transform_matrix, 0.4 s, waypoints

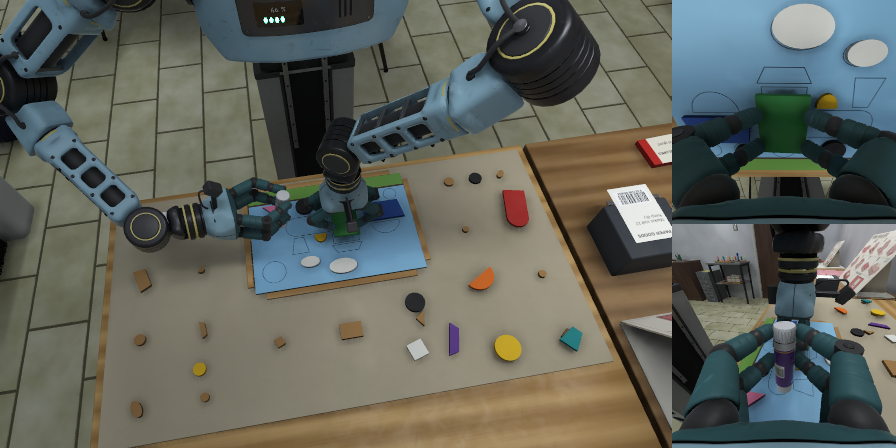R 264 -89 112, -17 97 -17, 99 17 0, 16, tips 19 -16 131, 19 17 130, -19 17 131, -19 -16 130. L 266 23 25, 0 0 -100, -1 -100 0, 36, tips 19 25 110, 19 -27 112, -19 -27 112, -19 25 110. Base. Camera 723 -53 805, -50 7 -86, 17 99 -2
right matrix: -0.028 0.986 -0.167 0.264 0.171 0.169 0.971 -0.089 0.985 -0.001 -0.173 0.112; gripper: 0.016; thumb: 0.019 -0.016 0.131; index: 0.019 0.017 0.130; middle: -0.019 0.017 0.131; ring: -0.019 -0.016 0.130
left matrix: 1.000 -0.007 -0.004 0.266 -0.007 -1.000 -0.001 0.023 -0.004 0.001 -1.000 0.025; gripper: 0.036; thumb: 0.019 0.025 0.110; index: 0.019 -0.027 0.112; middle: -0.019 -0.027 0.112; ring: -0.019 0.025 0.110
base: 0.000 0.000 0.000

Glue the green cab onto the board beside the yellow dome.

right gripper: 0.001; thumb: 0.019 0.007 0.120; index: 0.019 -0.020 0.107; middle: -0.019 -0.020 0.107; ring: -0.019 0.019 0.109
left matrix: 1.000 -0.007 0.004 0.266 -0.007 -1.000 0.009 0.022 0.004 -0.009 -1.000 0.015; gripper: 0.021; thumb: 0.019 0.022 0.108; index: 0.019 -0.023 0.111; middle: -0.019 -0.023 0.111; ring: -0.019 0.022 0.108
